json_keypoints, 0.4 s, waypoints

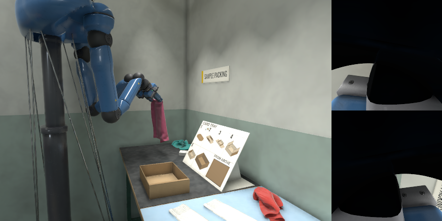R 521 -21 403, 77 14 -62, 61 12 79, 3. L 503 75 402, 77 14 -62, -61 -12 -79, 3. Base. Camera -175 -1194 462, 53 84 -10, 84 -54 -1
{"right": {"points": [428.6, -38.1, 477.3, 514.4, -22.6, 394.1, 528.3, -20.0, 412.1]}, "left": {"points": [410.2, 57.5, 476.4, 496.1, 73.2, 393.4, 509.8, 75.8, 411.1]}, "base": [0.0, 0.0, 0.000]}

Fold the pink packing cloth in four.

{"right": {"points": [426.9, -42.2, 477.7, 512.7, -26.4, 394.4, 526.9, -23.7, 413.0]}, "left": {"points": [408.6, 53.3, 477.1, 494.5, 69.5, 394.0, 508.5, 72.1, 412.3]}, "base": [3.6, 10.6, 0.029]}
